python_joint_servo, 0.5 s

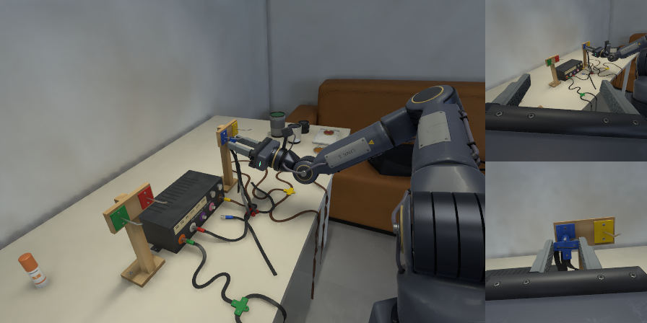R joints -51 -64 -107 106 112 47 -17, 285 -708 979, 77 -59 22, -61 -79 -1, 39. L joints 4 5 -8 123 70 78 38, 359 79 1137, 13 -99 -7, -97 -11 -22, 110. Torso joints 484. Camera 361 14 1315, -11 -87 -49, -98 17 -8
right.servo_j([-0.882, -1.124, -1.872, 1.850, 1.953, 0.814, -0.300])
right.gripper.move(0.039)
left.servo_j([0.066, 0.084, -0.132, 2.149, 1.214, 1.366, 0.660])
left.gripper.move(0.110)
torso.move(0.484)

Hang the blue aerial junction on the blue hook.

right.servo_j([-0.881, -1.123, -1.871, 1.850, 1.953, 0.813, -0.299])
right.gripper.move(0.049)
